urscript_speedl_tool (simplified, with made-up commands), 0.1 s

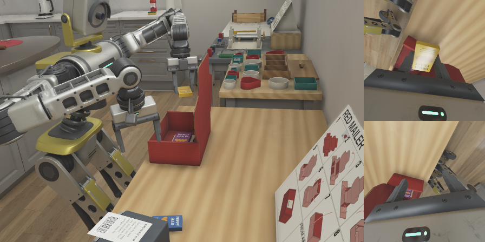R -134 418 832, 4 98 21, -95 11 -31, 89. L -14 414 1248, 2 99 -16, 99 0 13, 49. Base. Camera 570, -2 40 92, 100 5 0

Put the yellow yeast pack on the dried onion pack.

right: speedl(in_tool([0.000, 0.000, 0.000, 0.00, 0.00, 0.00]), a=5)
right: rq_move(48)
left: speedl(in_tool([-0.268, -0.060, 0.081, 0.08, 0.02, 0.62]), a=5)
left: rq_move(152)
set_base([0.000, 0.000, 0.00])
